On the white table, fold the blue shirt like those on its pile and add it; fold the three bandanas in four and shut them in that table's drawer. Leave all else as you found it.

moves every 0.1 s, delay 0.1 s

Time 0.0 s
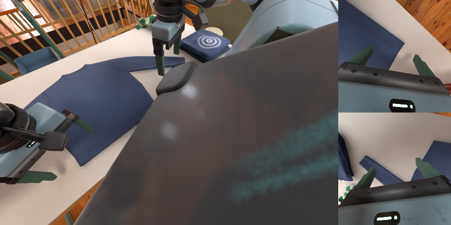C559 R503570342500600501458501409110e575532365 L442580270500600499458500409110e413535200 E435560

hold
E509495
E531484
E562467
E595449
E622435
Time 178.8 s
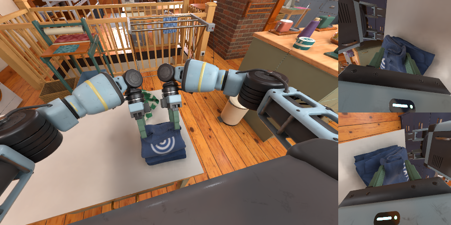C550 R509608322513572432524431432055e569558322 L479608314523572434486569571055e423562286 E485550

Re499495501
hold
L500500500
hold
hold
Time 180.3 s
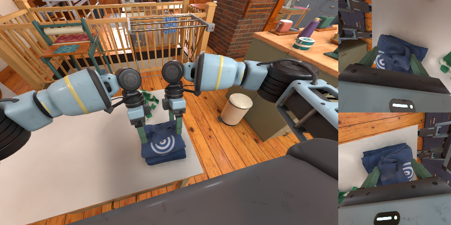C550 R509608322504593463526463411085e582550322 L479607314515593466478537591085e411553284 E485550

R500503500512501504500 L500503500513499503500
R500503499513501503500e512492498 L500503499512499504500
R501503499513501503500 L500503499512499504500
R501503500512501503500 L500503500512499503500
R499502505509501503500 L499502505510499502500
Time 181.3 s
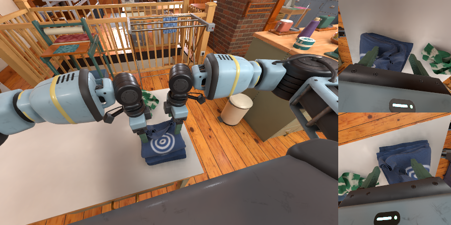C550 R507610329494600496526498403085e587547321 L477609321507600500474501597085e407548282 E485550

R495502517502500501500 L495502517
R495502516e492498502 L496502516
R496501516 L496502516
R496501516 L496501516
R496502516501500500500 L496501516501500500500
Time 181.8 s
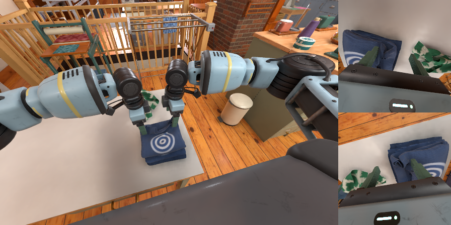C550 R505611338493600497526499403085e583547322 L475610330506600502473500596085e410549283 E485550

R496502516502500500500 L496502516502500500500
R495502516503500501500 L496502516503500501500e505497502
R495501515503500501500 L496502515503500501500
R497501513503501501500 L496501513
R498501509 L497502509502500500500
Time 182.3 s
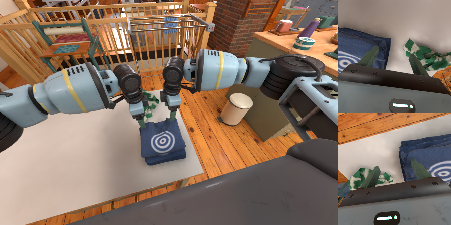C550 R502612347492600502525504403085e580548322 L472611339505600505474496596085e412549284 E485550

R499500505 L499500505
hold
hold
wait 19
R499502502501500500500 L500502502
R498503504 L499503503
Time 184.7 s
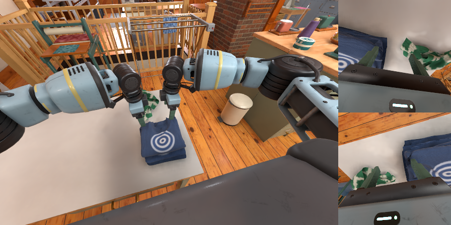C550 R502612348492600503525505403085e579548322 L472611340505600507474495596085e412549284 E485550

R498505505 L499505505
R498507506501499500500 L499506507
R498508507 L498508507
R498507508 L498507507
R498507509 L498507508
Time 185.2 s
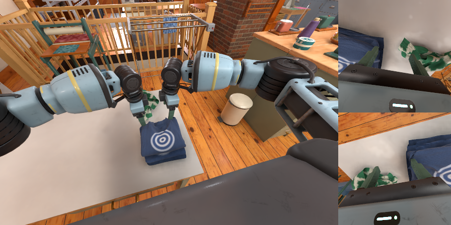C550 R501615351492600504526506404085e577550323 L471615343505600507474495596085e414552285 E485550

R498506509 L498506509
R498505510 L498505510
R497504510 L498504510
R497503510 L497503510
R497502509 L497502509
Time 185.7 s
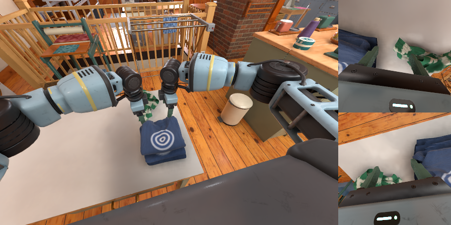C550 R500618356492600504526506404085e574552323 L470617348505600507473495596085e418553286 E485550

R498499507 L498499508
R499496506 L499496507
R499492506 L499492505
R498490504e497492501 L499490504
R498490503 L499491503
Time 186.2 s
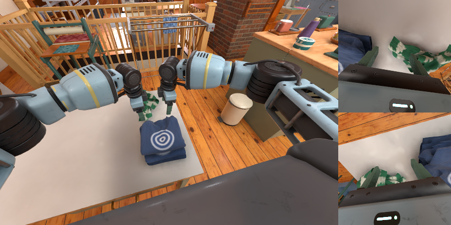C550 R499616360492600504526506404085e571551323 L469615352505600507474495596085e420552287 E485550

R499492502 L499493502
L500496501
hold
L500500500
hold
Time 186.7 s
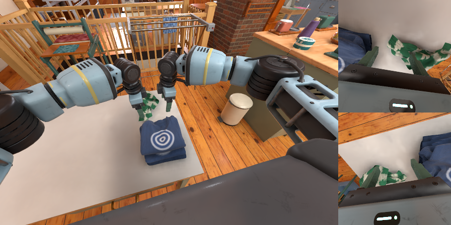C550 R498613361492600504526506404085e571549323 L469613353505600507474495596085e420551287 E485550

R501499500500500500460 L500500500500501500460
R503497500499501501460 L499500500500503500460
R506495500499502501464 L498500500499506501460e502496501
R511492500499502502500 L497501500499510501463
R514489500499503503500 L497501501499513501500
